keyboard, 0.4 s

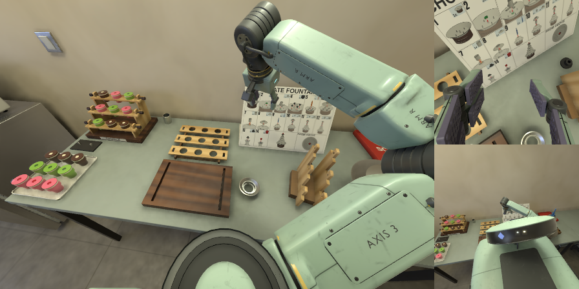R 163 256 465, 34 85 40, 77 0 -64, 60. Base. Camera 550, 0 71 70, 100 0 0

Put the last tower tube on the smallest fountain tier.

> a79 f33 w43 q11
